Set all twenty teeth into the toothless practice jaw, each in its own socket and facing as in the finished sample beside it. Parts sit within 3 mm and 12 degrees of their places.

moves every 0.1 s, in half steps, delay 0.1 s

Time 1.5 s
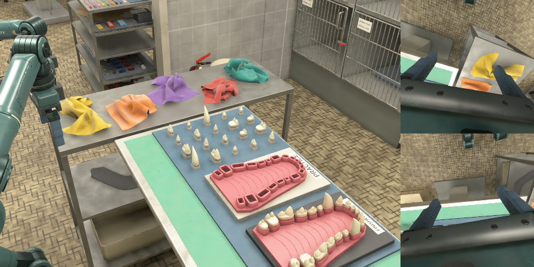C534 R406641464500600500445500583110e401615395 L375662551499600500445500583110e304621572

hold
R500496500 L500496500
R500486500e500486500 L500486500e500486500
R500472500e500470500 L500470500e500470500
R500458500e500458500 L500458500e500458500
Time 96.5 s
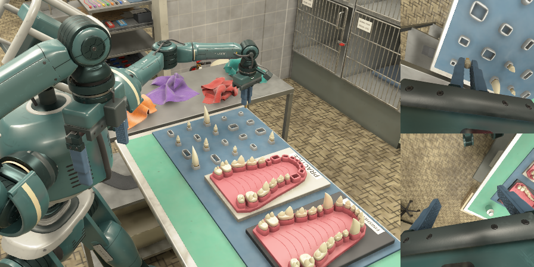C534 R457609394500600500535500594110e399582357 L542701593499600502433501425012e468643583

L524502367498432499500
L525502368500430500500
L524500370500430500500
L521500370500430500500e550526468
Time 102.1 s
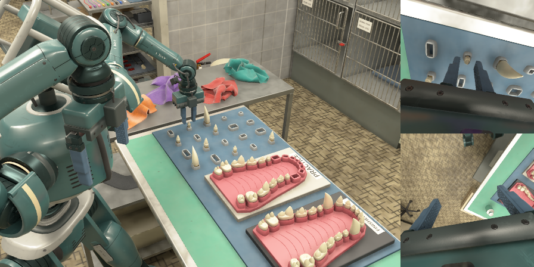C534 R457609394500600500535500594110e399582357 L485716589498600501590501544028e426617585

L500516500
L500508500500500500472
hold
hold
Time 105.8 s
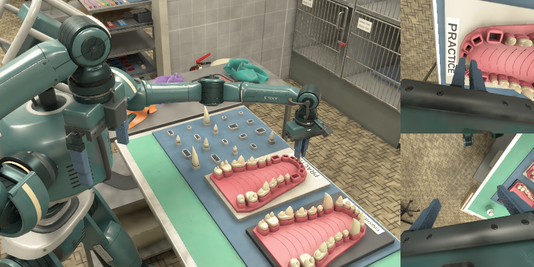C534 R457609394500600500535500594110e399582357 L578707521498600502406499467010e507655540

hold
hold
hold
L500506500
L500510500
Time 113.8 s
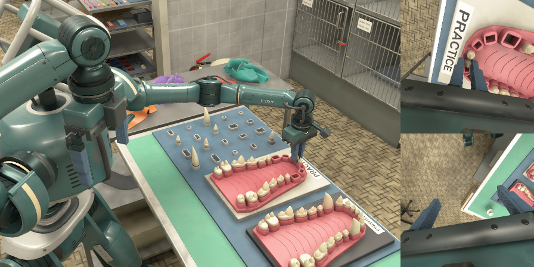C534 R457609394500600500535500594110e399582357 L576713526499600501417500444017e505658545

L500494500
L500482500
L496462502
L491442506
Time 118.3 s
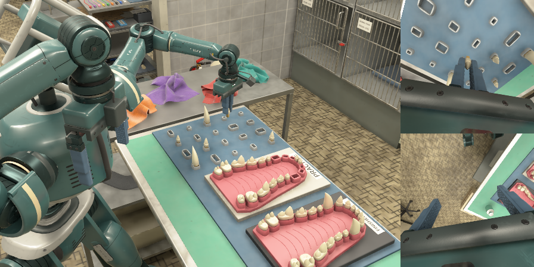C534 R457609394500600500535500594110e399582357 L525691568499600501447500415011e456634587

L574498429500416500500
L575500430500416500500
L575500430498416499500e589558453
L575502430501418498500e584542445
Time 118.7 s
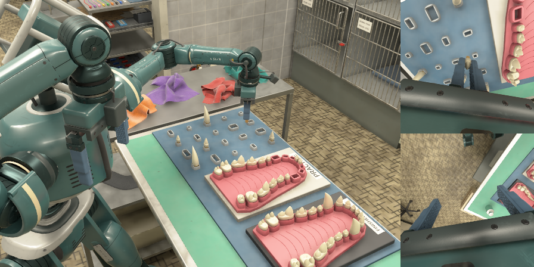C534 R457609394500600500535500594110e399582357 L541690553498600500505500400011e475648579

L574500432501418498500e583536437
L573500433501416498500
L573502433500416500500
L573500433500418500500
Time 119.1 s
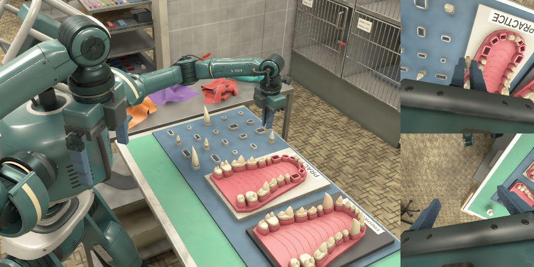C534 R457609394500600500535500594110e399582357 L556690539499600501561501421011e492654565

L571500432500418500500
L570504434503418499500
L566520436503420499500
L560538442501428498500
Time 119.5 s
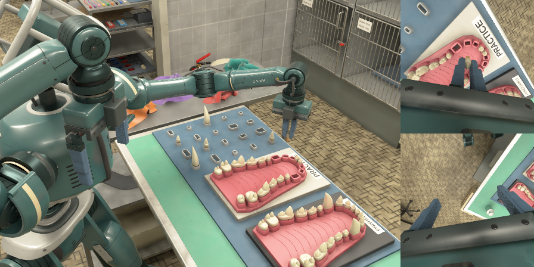C534 R457609394500600500535500594110e399582357 L571691524498600501595503468011e505654545

L545560458500448500500
L528572476500468500500
L513562492499484497500
L506538499
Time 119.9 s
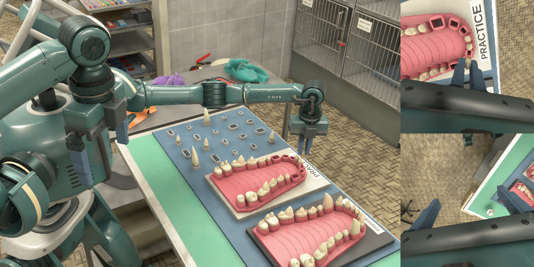C534 R457609394500600500535500594110e399582357 L579704516497600501600503502011e509657535

L501516503
L500506500
hold
hold
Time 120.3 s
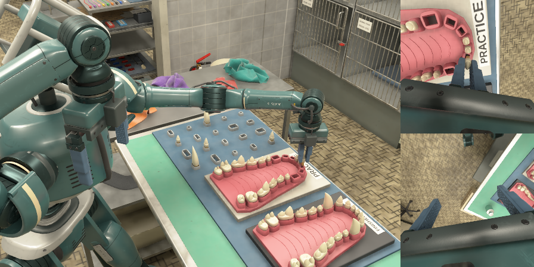C534 R457609394500600500535500594110e399582357 L580707516499600501600501503011e508658535

L498504499
L498508499
L500514500
L499520502
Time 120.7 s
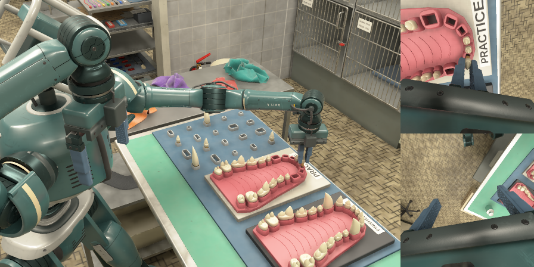C534 R457609394500600500535500594110e399582357 L579708516499600501600501502011e508659535

L500522500
L500518500
L500512500
hold
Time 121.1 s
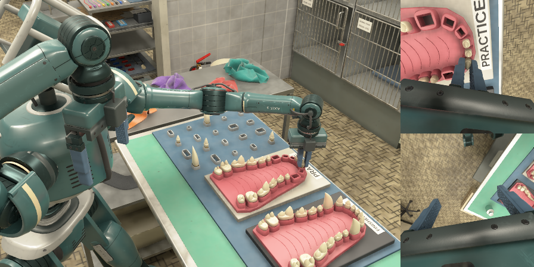C534 R457609394500600500535500594110e399582357 L579712516498600501600502502011e508661535

hold
hold
L500500500500500500510
L500500500500500500507
hold
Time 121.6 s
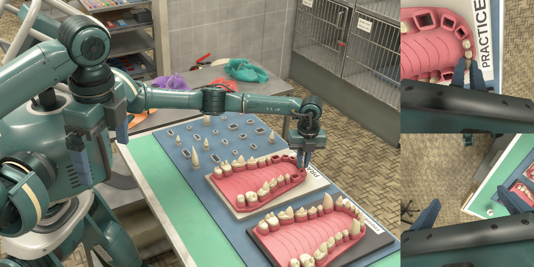C534 R457609394500600500535500594110e399582357 L579712516498600501600501502016e508661535

hold
L500494500
L500484500
L497462501500502500500
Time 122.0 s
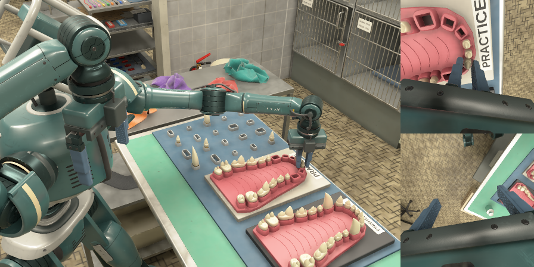C534 R457609394500600500535500594110e399582357 L579712516498600501600502502018e508660535

L494434501500504500500
L479426510500516500511
L454442522500536500500
L425466537500556500500
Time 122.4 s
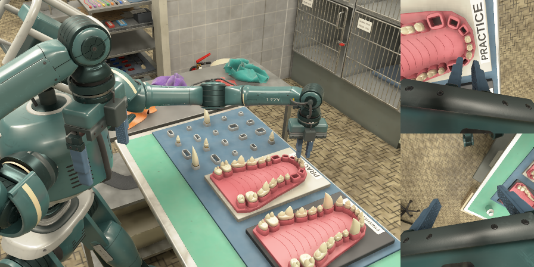C534 R457609394500600500535500594110e399582357 L576699518499600501600501494024e506657542

L402486546500572500500
L390498550499582502500
L387502550499586502500
L385502551499588502500
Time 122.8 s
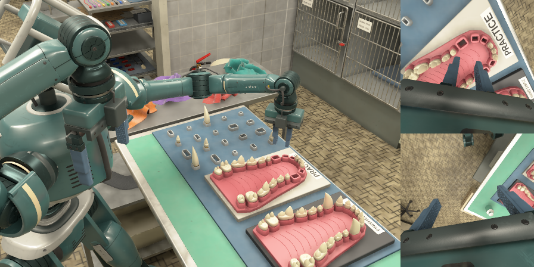C534 R457609394500600500535500594110e399582357 L556696527500600501583501445029e491657565

L385500551499588502500
L385500551501586503500
L385500551499586502500
L384502552499586502500
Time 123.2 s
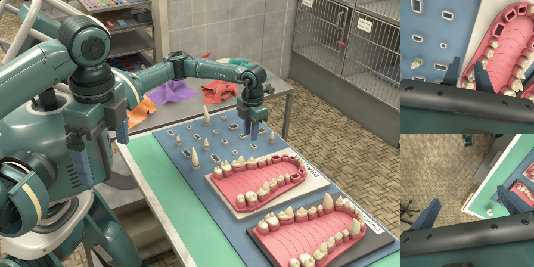C534 R457609394500600500535500594110e399582357 L533696538500600502535502406029e469644583

L384500552499586502500
L384500552499586502500e374402520
L385500553499586502500e371416506
L385512553500584500500e373432492
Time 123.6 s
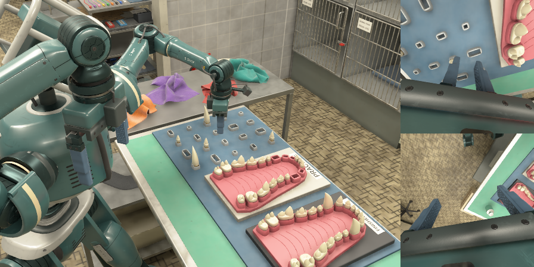C534 R457609394500600500535500594110e399582357 L508695549499600501473501404029e443624588

L387530555502584501500e378444484
L392550553502582501500e397462477
L402570550501576503500
L422570537499560502500
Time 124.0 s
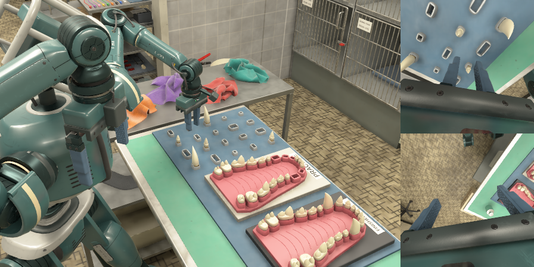C534 R457609394500600500535500594110e399582357 L485703560499600502424501435029e421615584

L453550524500538500500
L478526512502518501500
L492510504502506501500
hold
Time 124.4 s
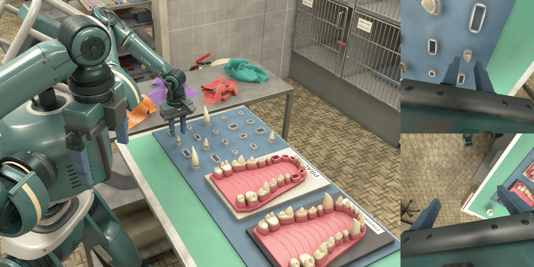C534 R457609394500600500535500594110e399582357 L476712565499600502410500456029e418613582

hold
L501512498
L501524498
L501528498
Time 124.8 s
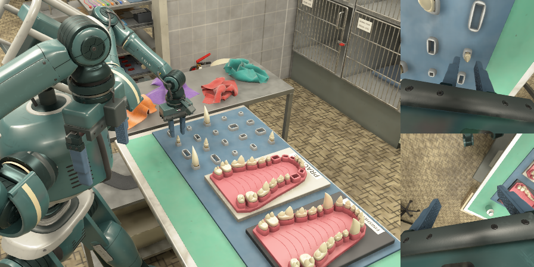C534 R457609394500600500535500594110e399582357 L476714564499600502410500456029e420614583

L502524501
L502516501
L502508501500500500471
L500502500
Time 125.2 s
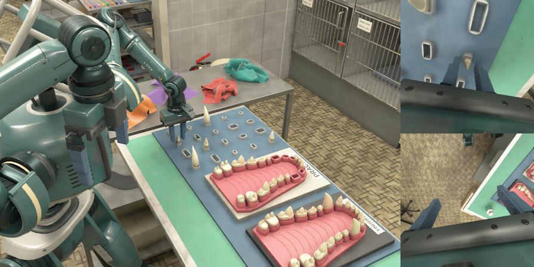C534 R457609394500600500535500594110e399582357 L476718564499600502410500456029e423615584

hold
hold
hold
hold
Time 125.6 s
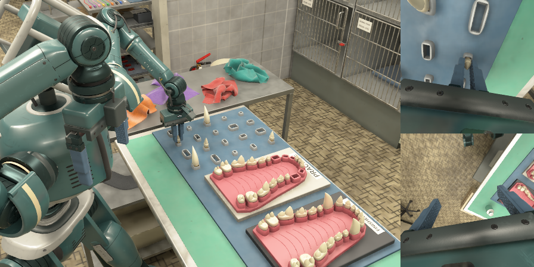C534 R457609394500600500535500594110e399582357 L476718564499600502410500456011e423615584

L500498500
L500488500
L500472500
L504444498e467488488
L513424494
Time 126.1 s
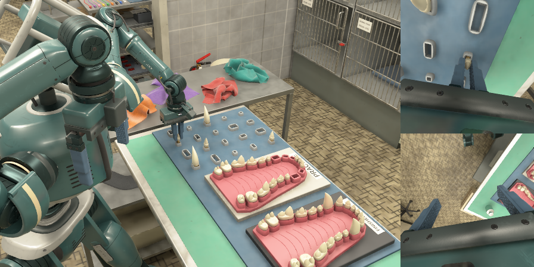C534 R457609394500600500535500594110e399582357 L476714565499600502410500456011e419614583

L543430485500494500500
L575450473500490500500
L609476459499486502500
L627492453499484502500
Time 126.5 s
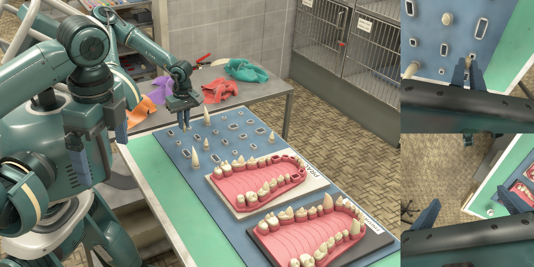C534 R457609394500600500535500594110e399582357 L487701560499600502413500451011e428616585

L637500449500482500500e640580521
L637502449501482498500e635594506
L637502449499482497500
L637500449499482497500
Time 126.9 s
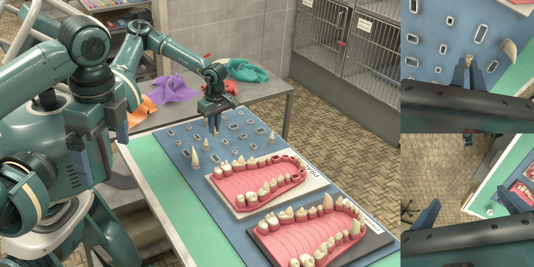C534 R457609394500600500535500594110e399582357 L516701550498600501420499440011e457635587

L639500450501484498500
L639500450501484498500
L637502452501482498500e619572411
L637502452502482497500e611546398
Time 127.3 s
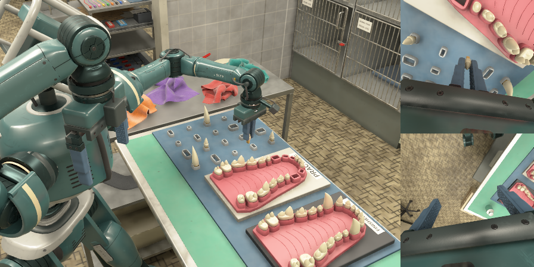C534 R457609394500600500535500594110e399582357 L545702539498600500428499431011e484655573

L631506455502484497500e601524392
L615512461502486497500
L580520474502490497500
L545526487
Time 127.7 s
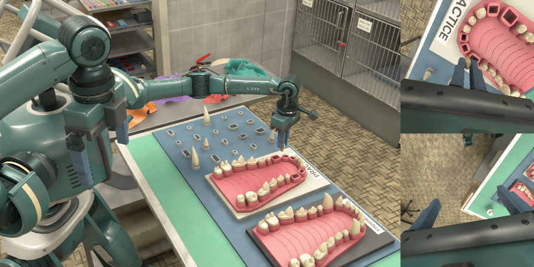C534 R457609394500600500535500594110e399582357 L569704530497600500437499423011e501658551

L520518499
L508506503501500498500
hold
hold
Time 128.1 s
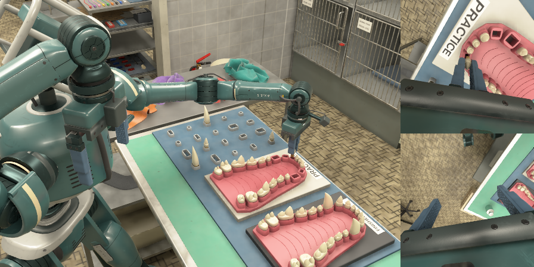C534 R457609394500600500535500594110e399582357 L573707529498600501437500422011e502659549

L502504501
L503508502501500498500
L502516501
L500520500
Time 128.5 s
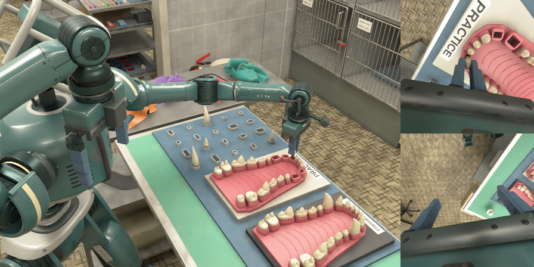C534 R457609394500600500535500594110e399582357 L574709529499600502437501422011e502659549

L500522500
L500520500
hold
L500504500
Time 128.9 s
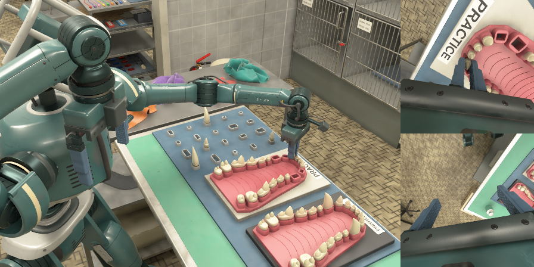C534 R457609394500600500535500594110e399582357 L573712529499600502437501422011e502660549

hold
hold
L500502500500500500510
L500502500500500500507
L500500500
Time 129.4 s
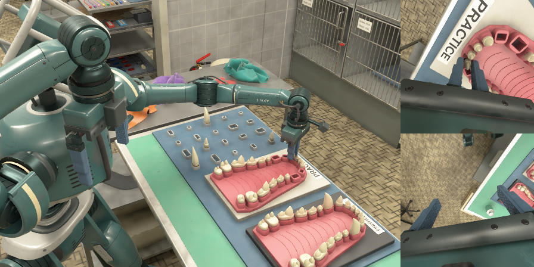C534 R457609394500600500535500594110e399582357 L573713529499600502437501422020e502661549

hold
L500494500
L500484500
L499468504500500500513
